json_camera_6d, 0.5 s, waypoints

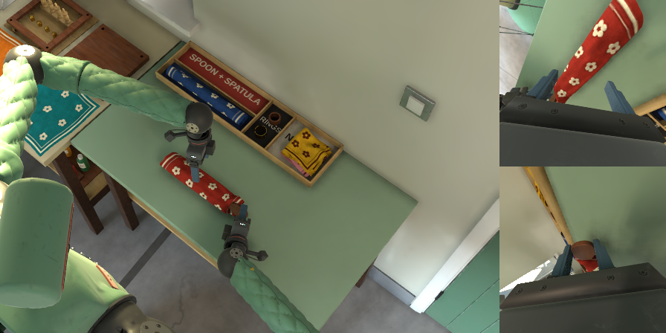R -23 144 1926, 11 -59 80, -24 76 60, 39. L -149 -1 1931, -2 64 76, 23 -74 63, 88. Base. Camera 1809, 0 -47 -88
{"right": {"position": [-0.023, 0.144, 1.926], "rotation": [0.965, 0.257, 0.059, -0.240, 0.763, 0.600], "gripper": 0.039}, "left": {"position": [-0.149, -0.001, 1.931], "rotation": [-0.972, -0.191, 0.136, 0.234, -0.740, 0.631], "gripper": 0.088}, "base": [0.000, 0.000, 0.000]}

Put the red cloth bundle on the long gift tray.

{"right": {"position": [-0.024, 0.144, 1.926], "rotation": [0.962, 0.266, 0.054, -0.244, 0.763, 0.599], "gripper": 0.030}, "left": {"position": [-0.140, 0.012, 1.930], "rotation": [-0.855, -0.453, 0.254, 0.511, -0.645, 0.569], "gripper": 0.092}, "base": [0.000, 0.000, 0.000]}
